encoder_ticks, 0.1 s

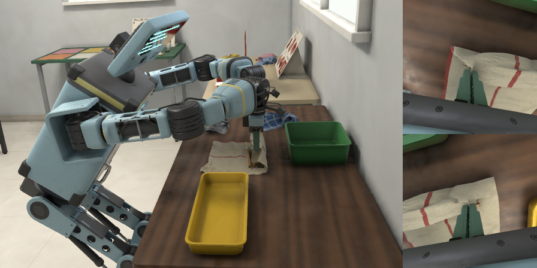R joints 134 15 -91 70 98 -94 56, 608 -69 76, 0 1 -100, 0 -100 -1, 2. L joints 136 21 -94 77 99 -92 55, 600 104 77, 1 1 -100, -1 -100 -1, 2. Torso joints 272. Base. Camera 609 -1431 645, -13 93 -35, 99 11 -6
3574,2214,1015,2846,3161,979,2683,2,3598,2281,980,2920,3179,996,2678,2,272,0,0,2048

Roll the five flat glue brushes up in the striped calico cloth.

3565,2234,1015,2903,3158,988,2719,3,3599,2303,966,2978,3185,1014,2710,3,273,0,0,2048
